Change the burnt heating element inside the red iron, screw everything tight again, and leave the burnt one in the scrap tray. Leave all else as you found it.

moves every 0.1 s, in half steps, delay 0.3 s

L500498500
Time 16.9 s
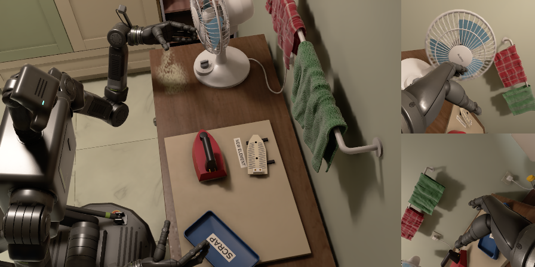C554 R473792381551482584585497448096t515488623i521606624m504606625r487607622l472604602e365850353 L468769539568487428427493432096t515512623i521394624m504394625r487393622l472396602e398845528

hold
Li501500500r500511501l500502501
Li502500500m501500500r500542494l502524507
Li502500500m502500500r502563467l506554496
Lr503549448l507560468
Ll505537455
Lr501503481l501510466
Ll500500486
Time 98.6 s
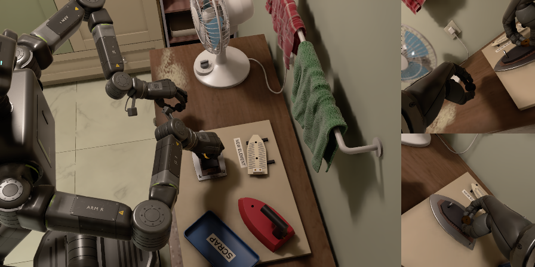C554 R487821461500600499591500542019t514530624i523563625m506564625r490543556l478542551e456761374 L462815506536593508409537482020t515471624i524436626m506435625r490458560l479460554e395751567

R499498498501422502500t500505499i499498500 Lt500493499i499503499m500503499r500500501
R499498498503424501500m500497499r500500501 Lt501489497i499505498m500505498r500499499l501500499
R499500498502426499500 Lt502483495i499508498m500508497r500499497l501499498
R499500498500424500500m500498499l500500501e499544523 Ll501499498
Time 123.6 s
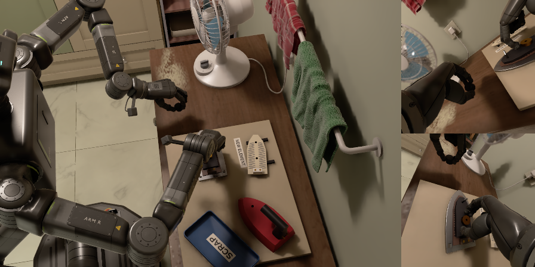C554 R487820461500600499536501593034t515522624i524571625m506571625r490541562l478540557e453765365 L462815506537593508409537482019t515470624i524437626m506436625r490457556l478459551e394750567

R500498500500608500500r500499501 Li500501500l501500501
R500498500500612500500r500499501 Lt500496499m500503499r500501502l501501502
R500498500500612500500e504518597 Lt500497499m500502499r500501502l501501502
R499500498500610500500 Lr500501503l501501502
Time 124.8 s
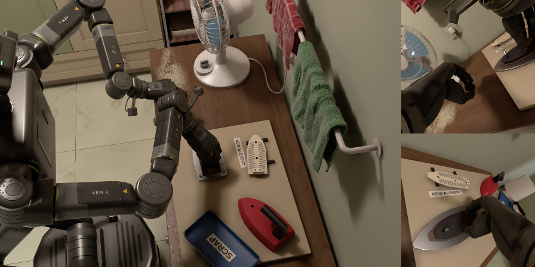C554 R487820461500600500579500438024t515528624i524566625m506567625r490540566l479539559e453770399 L462815506536593508409537482020t515471624i524436626m506435625r490459561l478460556e395751567

R499498498500476500500r500500497l501501497
R501498497500448500500r500500497 Lt500496499i500502499
R501498497502420499500i499496500m500498500l500500498e512482427 Lt500493499i500503500m500504499r500500499l500500499
R501498497502400499500t501506498r500501498l500500498 Lt501489497i499505499m500506498r500500497l500500498
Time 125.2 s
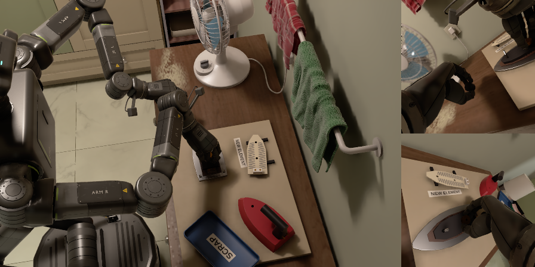C554 R487821461499600500579500438020t515530624i524566625m506565625r490540563l479539557e453770399 L462815506536593508409537482020t515471624i524436626m506435625r490459563l479460556e395751567

R498498497500392500500r500501498l500501498 Lt501488497
R499498498500388500500t502505498i500498499m500499499e500478406 Lt501491498i499504499m500505498r500500497l500499498
R499498498500388500500t501504499 Lt500494499i500503499m500504499r500499497l500499498
R499498498501390502500t501506499r500501500 Lt500496499i500502499m500503499
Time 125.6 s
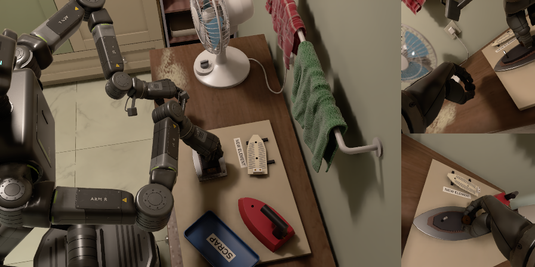C554 R487821461500600500598500482020t515530625i524565625m506564625r490540560l479540554e455767386 L462815506537593508409537482019t515470624i524437626m506435625r490459561l479460556e395750566

R497498499503400501500e496472447 Lt500496499i500501499r499499500
R497498499503408501500t500506499i499496500 Lt500497499m500502499r500500502l501500501
R497498499502418499500r500500499e501474486 Lt500497499l501501502
R499498498502422499500i499496499 Lt500496499i500501500r500501502
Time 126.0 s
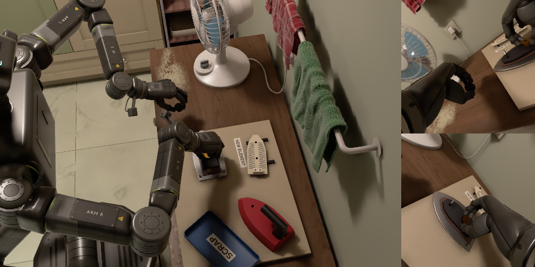C554 R487821461500600498583501555020t516530624i524565625m506564624r490541559l479541553e454763370 L462815506536593508409537482019t515470624i524437625m506435625r490458558l478459553e394751567

R499498498502422499500 Lt501492498i499503500m500504499r500500501
R499498498500420500500 Lt501488497i499505499m500506498r500499498l500499499
R498498501500418500500e498550538 Lr500499497l500499498
R497498499500414500500 Lt501491498i499504499m500505498
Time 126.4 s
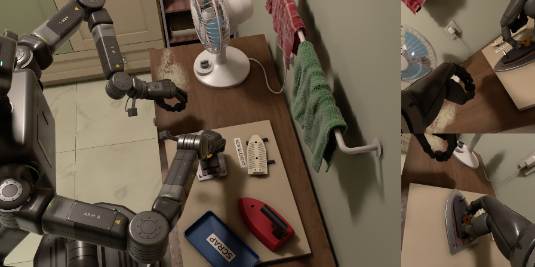C554 R487821461500600499538501592019t515530624i524565626m506565624r490542558l479541553e454758365 L462815506536593508409537482020t515471624i524437625m506435625r490459560l479460554e394751567

R497500499500416500500 Lt501493498i500502499m500504498r499499498l500499498
R497498499500422500500t501505499i499497499 Lt500495499m500504499
R496496500500448500500t500502500i500499500m500499500 Li500502500m500503499r499500500l501500500
R497494499t500499500i500501500m500501500 Lt500493499m500504499r500500501l500501501
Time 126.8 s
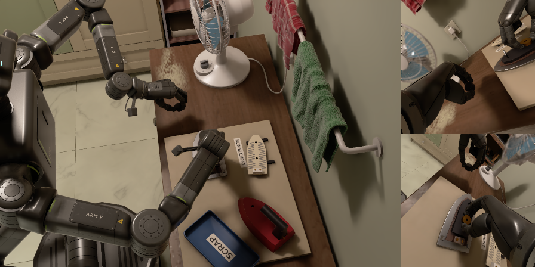C554 R487821461500600499483501599019t515530624i524565625m506565624r490542558l479541553e454766372 L462815506536593508409537482018t515470624i524437625m506435625r490458558l479459553e394751567

R499494498499516498500t500499500
R499494498501548497500t500499500i500502500m500502500 Lt500495499m500503499
R498494497502574499500t500499500i500503500m500503500 Lt500496499i499502499r500501501
R498494497502586499500t500496499i500505500m500505500 Lt500497499i499501499r500501502l501500501
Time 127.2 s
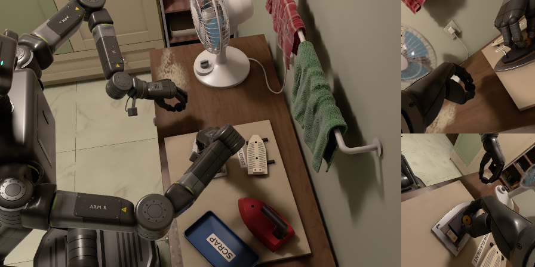C554 R487820461500600500448500586021t515529625i524565625m506565625r490542558l479541553e455767382 L462815506536593508409537482019t515470624i524437626m506435625r490458557l478459552e394751567

R498496497500588500500t500494499r500500502l500499502 Lt500498499m500502499r500501502l501501502
R497496499503586501500l500499504 Lr500501502l501501502
R497496499503584501500i500501500m500501501r500499506 Lt500496499i500501500r500500502l500501502
R497498499503584501500m500501501l500500503 Lt501492498i500502500m500504499r500500501l500500501
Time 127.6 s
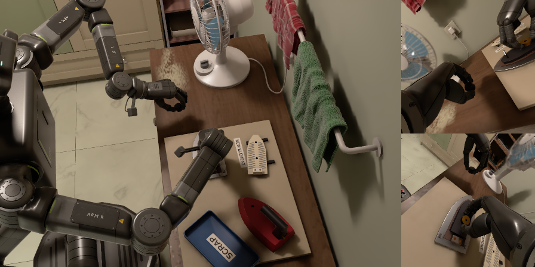C554 R487820461501600499489501599027t515526625i524569625m506568625r490542558l479541553e454766371 L462815506536593508409537482019t515471625i524437625m507435625r490458559l478459553e394751567

R500498500500586500500r500499504 Lt501488497i500505499m499506498r500499498l500499499
R498498501500588500500l500500502 Ll501499498
R498498501500596500500r500500501 Lt501491498i499504499m500505498r500499497l501499498
R500496500500606500500r500500501 Lt500493498i499503499r500499497l500499498
